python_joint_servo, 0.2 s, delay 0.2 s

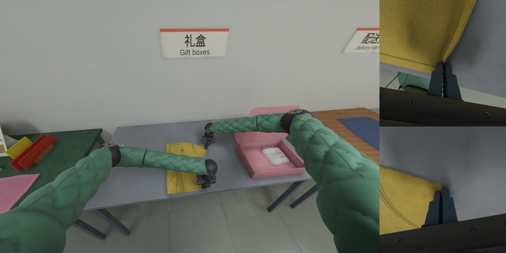R joints 80 32 -116 77 92 -54 42, 858 -203 14, -1 9 -100, 6 -99 -9, 3. L joints 63 14 -104 103 59 -83 99, 535 -128 14, 0 9 -100, 6 -99 -9, 4. Torso joints 849. Base. Camera 152 -10 819, 78 -6 -63, -8 -100 0
right.servo_j([1.392, 0.562, -2.020, 1.339, 1.604, -0.945, 0.727])
right.gripper.move(0.003)
left.servo_j([1.108, 0.248, -1.816, 1.806, 1.037, -1.440, 1.736])
left.gripper.move(0.004)
torso.move(0.849)
base.move(0.000, 0.000, 0.000)

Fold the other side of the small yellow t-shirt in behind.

right.servo_j([1.385, 0.560, -2.013, 1.335, 1.611, -0.941, 0.718])
right.gripper.move(0.000)
left.servo_j([1.108, 0.246, -1.820, 1.802, 1.041, -1.451, 1.736])
left.gripper.move(0.001)
